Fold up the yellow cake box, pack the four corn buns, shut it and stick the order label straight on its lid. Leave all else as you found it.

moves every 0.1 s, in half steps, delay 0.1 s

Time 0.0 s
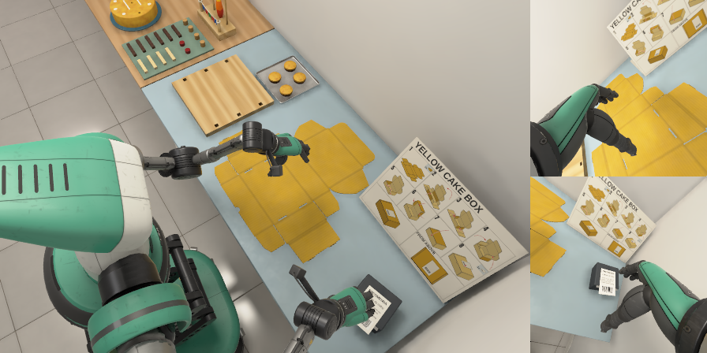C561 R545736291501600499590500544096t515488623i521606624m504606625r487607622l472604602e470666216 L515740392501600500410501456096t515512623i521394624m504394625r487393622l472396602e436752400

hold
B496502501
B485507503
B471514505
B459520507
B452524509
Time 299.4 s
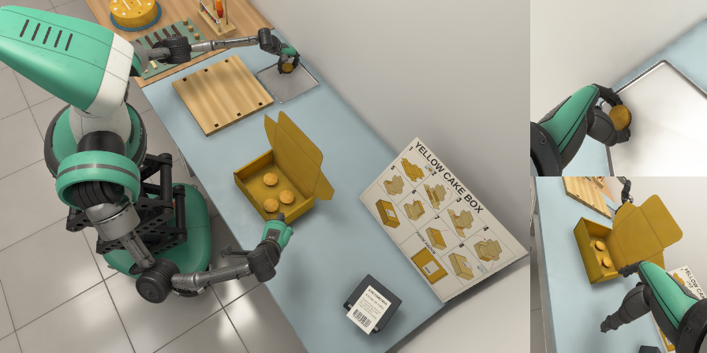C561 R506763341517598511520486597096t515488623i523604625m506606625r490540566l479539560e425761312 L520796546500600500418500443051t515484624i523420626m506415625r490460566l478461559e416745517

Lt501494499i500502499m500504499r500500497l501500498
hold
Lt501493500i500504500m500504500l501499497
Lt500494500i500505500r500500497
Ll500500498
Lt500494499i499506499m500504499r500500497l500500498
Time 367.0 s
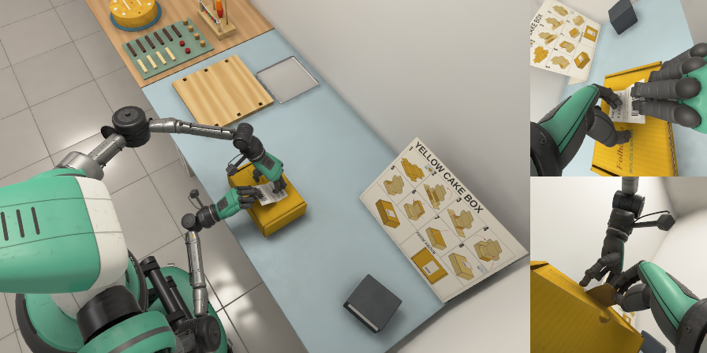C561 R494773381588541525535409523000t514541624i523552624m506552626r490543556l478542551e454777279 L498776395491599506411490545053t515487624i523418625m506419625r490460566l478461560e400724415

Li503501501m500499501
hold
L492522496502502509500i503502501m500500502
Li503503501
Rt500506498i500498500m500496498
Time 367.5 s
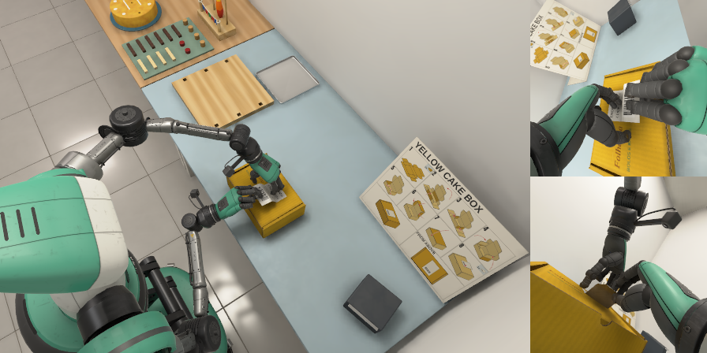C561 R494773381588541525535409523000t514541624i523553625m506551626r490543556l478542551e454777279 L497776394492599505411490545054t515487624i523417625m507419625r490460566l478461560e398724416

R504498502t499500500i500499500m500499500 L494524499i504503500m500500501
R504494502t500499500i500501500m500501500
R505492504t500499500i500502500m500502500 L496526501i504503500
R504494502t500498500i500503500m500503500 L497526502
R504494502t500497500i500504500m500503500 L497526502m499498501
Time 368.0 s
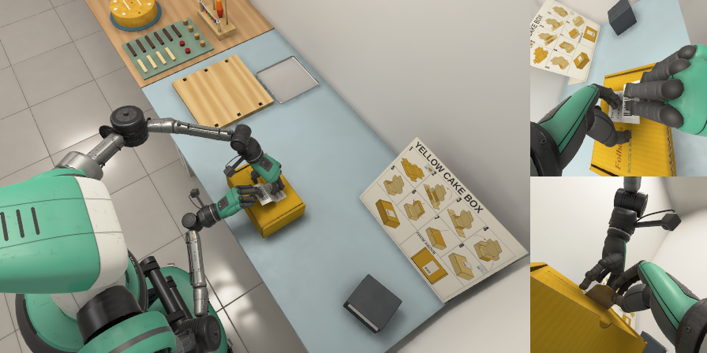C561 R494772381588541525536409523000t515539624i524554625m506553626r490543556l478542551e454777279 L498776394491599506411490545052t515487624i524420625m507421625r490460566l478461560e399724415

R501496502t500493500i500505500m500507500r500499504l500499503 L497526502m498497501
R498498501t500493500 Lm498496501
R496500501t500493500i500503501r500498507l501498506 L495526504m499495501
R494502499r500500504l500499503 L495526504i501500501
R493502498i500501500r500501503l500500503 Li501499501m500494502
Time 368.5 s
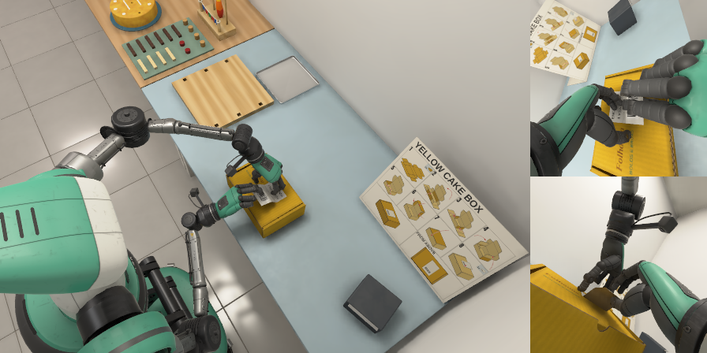C561 R494771381588541525536409523014t515531624i524560625m506560626r490542560l478540554e454777279 L498776394491599505411490545051t515487624i525421625m506422625r490460566l478461560e400725415

R492502496r500500502l500500502 L497526502
R489500496m501500500 Li500498500m500494501
R488500494t500502500 L498528504m500493501
R485498494t500504499r500499501l501500501 Li500496500
R481498494t499506499 Lm500491502
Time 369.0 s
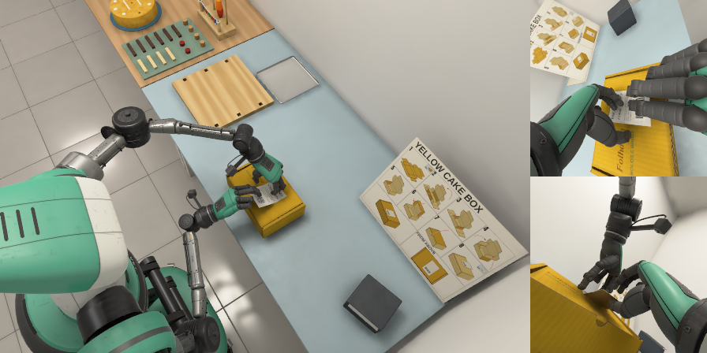C561 R492772380588541525536409523020t516526625i524560625m506560626r490541564l478540558e453778278 L499777394491599505412490546049t515487624i526423625m506423625r490460566l478461560e400725415

R477496492t498508499r500499501 L496526505i499494501m501490502
R474496492t497509498l500499501 L498526507
R480496493t497509498r500500501 Li499493502m500490503
R485496496t496509497 Li498492502m500490503
Rt495509497 Li498491501m500490503
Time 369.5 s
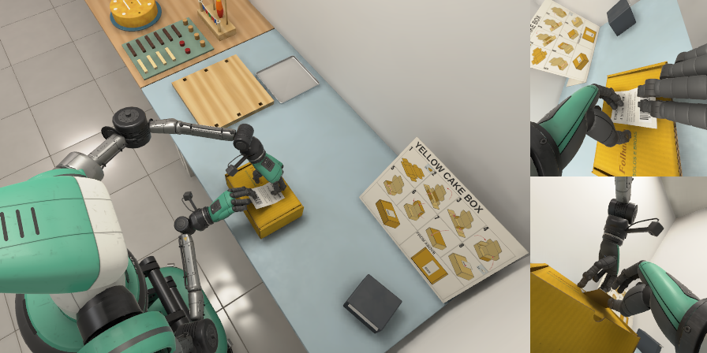C561 R488772378588540525535409523017t518528625i524560625m507560626r490540566l479539560e452779276 L499776394491599505412490546050t515487625i525424625m507421624r490460566l478461560e401725415

R492496499t495509497 Li498490501
Li498490501m500490503
Rt496508497 Li498490500m500489502
R493498498 L500530507i498490500
R490498497 Li498490500m499489502
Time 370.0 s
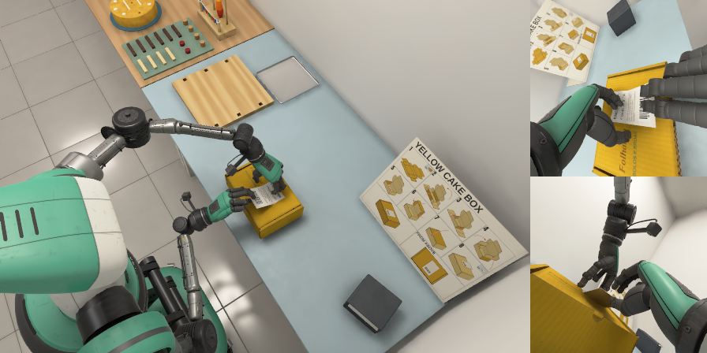C561 R488772378588541525535409523013t515532624i524560625m507560626r490540566l478539560e452779276 L499776394491599505412490546051t515487625i524422626m507420625r490460566l478461560e400725415

R493500498t500500501 L502530506i499490500
R500502500t502496502 L505530506
Rt503495502
R504504502 L503530508i500490500
hold
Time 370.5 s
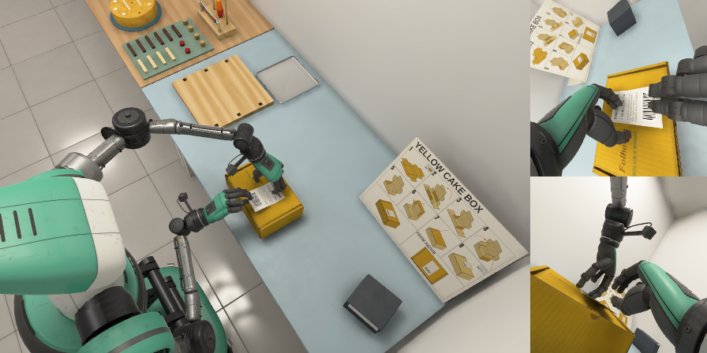C561 R485771377588540525535409523011t514534624i524560625m507560626r490540566l478539560e451779276 L499776395491599505412490546052t515487624i523420625m506420625r490460566l478461560e401725414

hold
Li500491500m499490503
Li501491500
hold
R508504504
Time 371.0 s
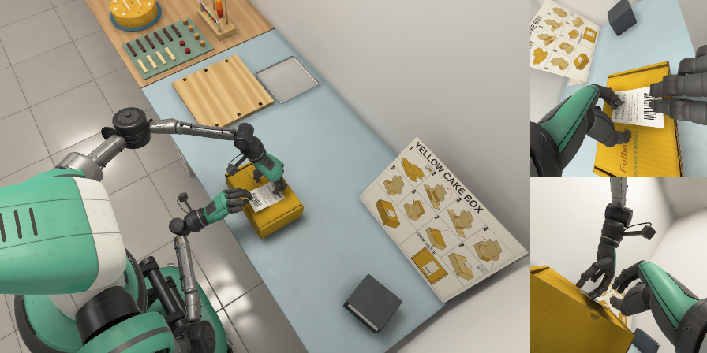C561 R485771377588541525535409523013t515533624i524560625m507560626r490540566l478539560e451779276 L499776395491599505412490546053t515487624i523419625m506419625r490460566l478461560e401725414

R509506506
R509506506
Li501492501
hold
hold
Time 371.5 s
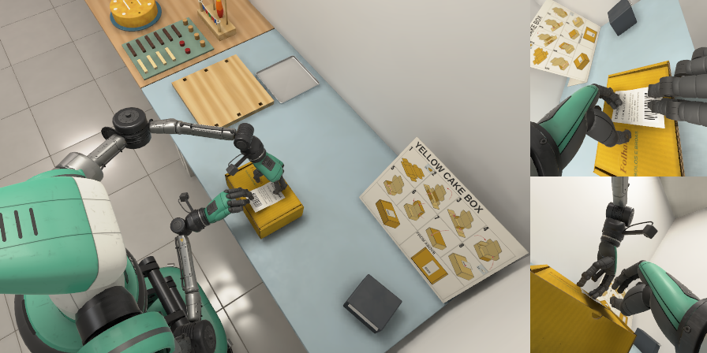C561 R486772377588541525535409523013t515533624i524560625m507560626r490540566l478539560e451779276 L499776395491599505412490546053t515487624i524419625m507419625r490460566l478461560e401725414

R487496482t500499500i500501500m500501499 Li501493500
R472488459t500494500i500507500m500507499 L498532504
R466484428496498505500t500488500i500512500m500512500e501512434 L488532497m499491503e497498502
R478480410494494509500t500484500i500516500m500516500 L474530489i500493500
R502480402494492512500t500482500i500517500m500517500 L465528483m500493503
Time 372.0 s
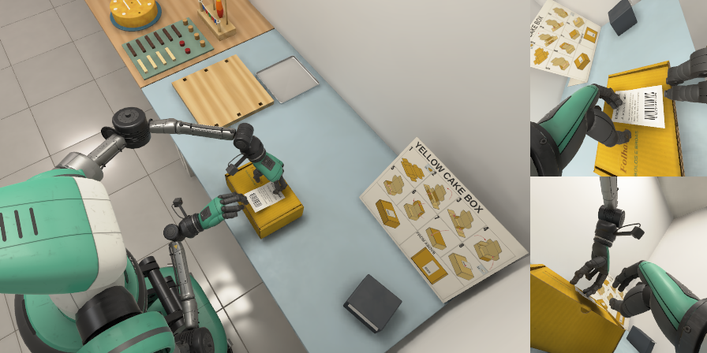C561 R481769370587542526536410524024t515527624i524567625m507567625r490540566l478539560e450781269 L499776395492600506412490546054t515487624i524418626m506418625r490460566l478461560e400724415

R524480402493490510500t500486500i500513500m500513500 L460528480503502510500i500498500m501495502
R540482406493490508500 L459528478i500501500m501497502
R544484415493490508500i500503500 L458526477500504510500i500503500m502500502
R531490447496494505500e530472433 L457526479i501505500m502502502
R514496479 L457526479i501507500m503503502
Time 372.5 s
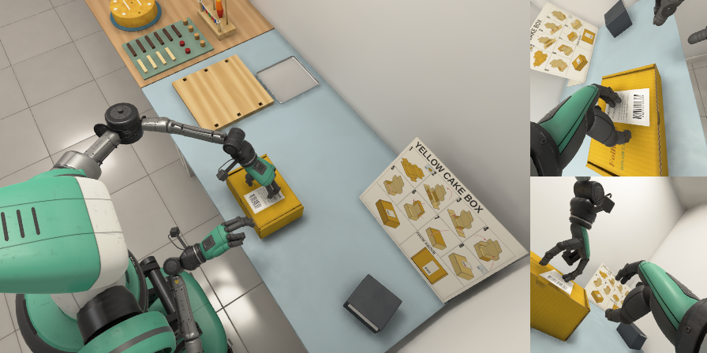C561 R486764346581550531541415532061t515509624i524585625m507585625r490540566l478539560e458777242 L492776391493600506412491546060t515487624i523412625m503412626r490460566l478461560e394724418

R502500499 L457524479501504512500i501506500m503505501
L456522481i500503500m503506501
L458520481m503507501
L461518484m504506501
L466518498m504505501
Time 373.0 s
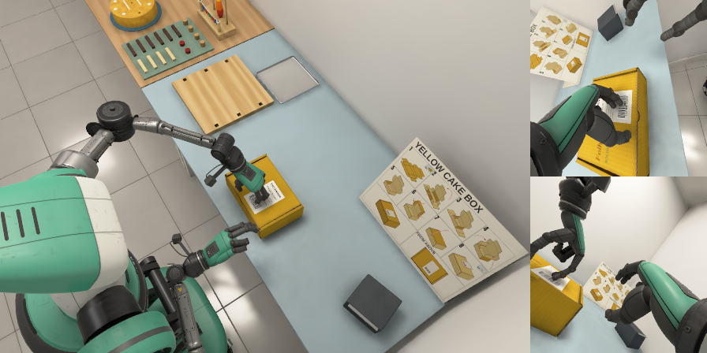C561 R487764343580551531541415533062t515508624i524585625m507585625r490540566l478539560e460775239 L484777386492599507412490547054t515487624i524420626m505417626r490460566l478461560e388724419

L474516515
L476516525500502507500m501501501
L481516529m501500501
L497516530m499501501
L516516528m498500501e518496497
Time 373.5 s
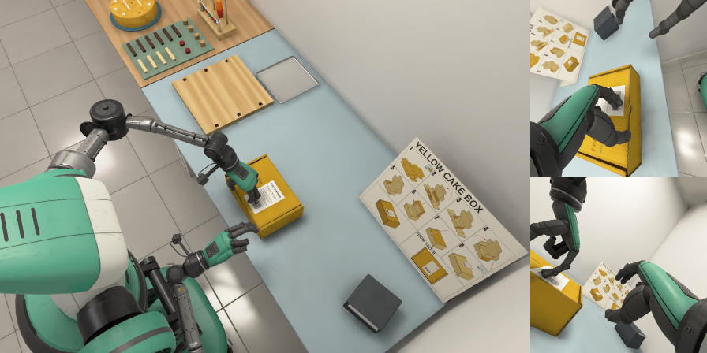C561 R487764343580551531541415533062t515508624i524585625m507585625r490540566l478539560e460775239 L479777388491599507413489548052t515487625i524420626m509421625r490460566l478461560e383723421

L528514527i499500500
L532514526m498497501
L534514525m499495501
L534514525i499496500m499494501
L532514523m499493501
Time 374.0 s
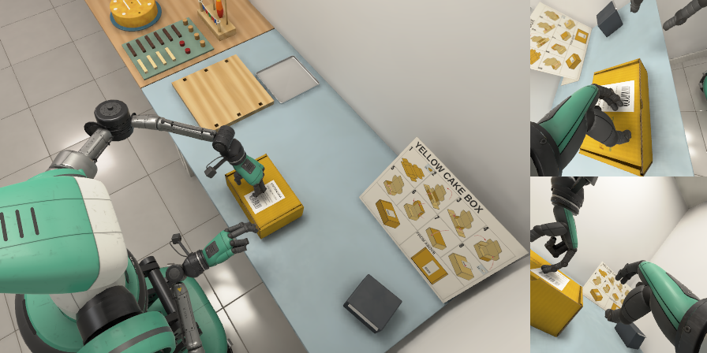C561 R487764343580551531541415533062t515508624i524585625m507585625r490540566l478539560e460775239 L484777393490599506413488549048t515487625i524423625m507424625r490460566l478461560e388723419

L532514523i499494501m499493502
L532514523m499492502
L534514525i500493501m499492502
L535516524m499491502
L534516519
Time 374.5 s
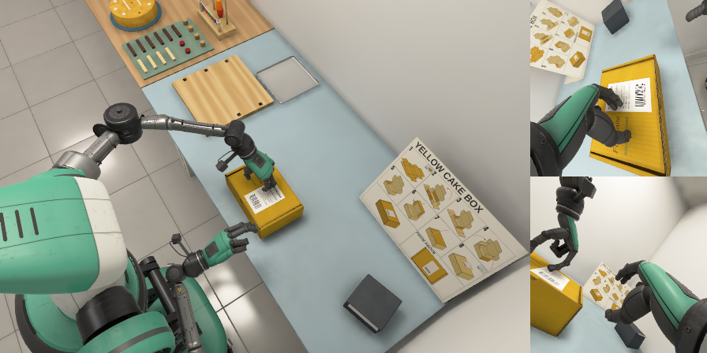C561 R487764343580551531541415533062t515508624i524585625m507585625r490540566l478539560e460775239 L492776398490599506413488549050t515487625i523422625m506423625r490460566l478461560e395724417

L530516503i499493500m499491501
L524516485
L520516470
L520516463i501493501m501492502
L520516460e528496487
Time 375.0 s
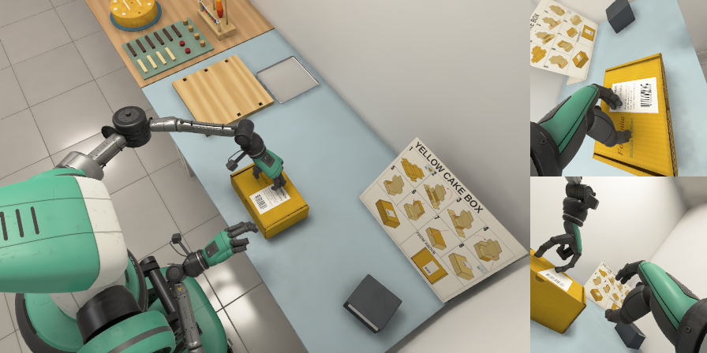C561 R487764344580551531541415533062t515508624i524585625m507585625r490540566l478539560e460775239 L499776398490599507413488548052t515487625i522421625m505420625r490460566l478461560e401724414

L517516462i502493501
L499518468i502493500m501493502
L480518473m502494502
L466518478i502493500
L462518479i501496500
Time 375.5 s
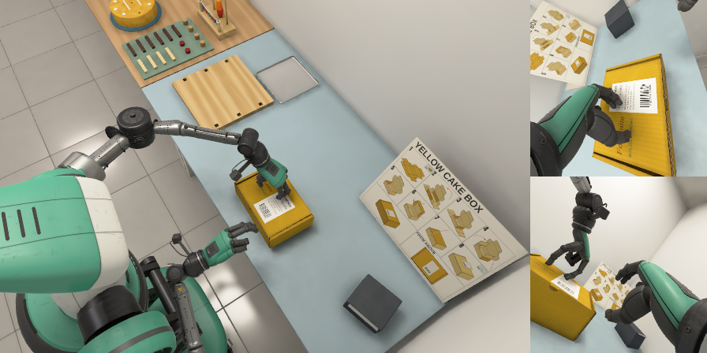C561 R487764343580551531541415533062t515508624i524585625m507585625r490540566l478539560e460776239 L501776390491599507413489548055t515487624i524417625m505417625r490460566l478461560e404723413

L462518479i501499500m502498501
L460518477i501502500
L460518480i500503500m502501501
L460518480i500504501
L460518480i500505501m502502502
